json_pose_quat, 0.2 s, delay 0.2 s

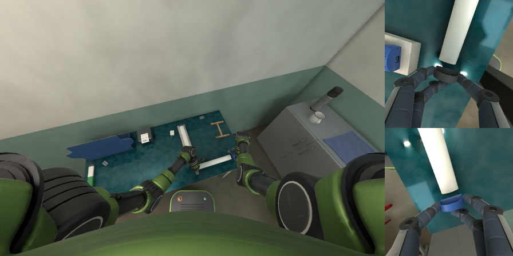R 437 -338 56, 6 2 -100, 99 9 6, 26, tips 0 -21 148, 12 34 151, -12 8 147. L 336 -13 58, 4 0 -100, -87 -49 -3, 26, tips 0 22 148, 12 -34 151, -12 -8 146. Base. Camera 101 -1 1060, 51 0 -86, 0 -100 0
{"right": {"position": [0.437, -0.338, 0.056], "rotation": [0.015, 0.675, 0.737, 0.030], "gripper": 0.026, "thumb": [0.000, -0.021, 0.148], "index": [0.012, 0.034, 0.151], "middle": [-0.012, 0.008, 0.147]}, "left": {"position": [0.336, -0.013, 0.058], "rotation": [0.009, -0.863, 0.505, -0.016], "gripper": 0.026, "thumb": [0.000, 0.022, 0.148], "index": [0.012, -0.034, 0.151], "middle": [-0.012, -0.008, 0.146]}, "base": [0.000, 0.000, 0.000]}

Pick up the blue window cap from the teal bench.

{"right": {"position": [0.437, -0.331, 0.023], "rotation": [0.017, 0.676, 0.736, 0.031], "gripper": 0.011, "thumb": [0.000, -0.013, 0.146], "index": [0.012, 0.021, 0.149]}, "left": {"position": [0.342, -0.020, 0.024], "rotation": [0.013, -0.863, 0.505, -0.016], "gripper": 0.012, "thumb": [0.000, 0.013, 0.145], "index": [0.012, -0.020, 0.149], "middle": [-0.012, -0.009, 0.147]}}
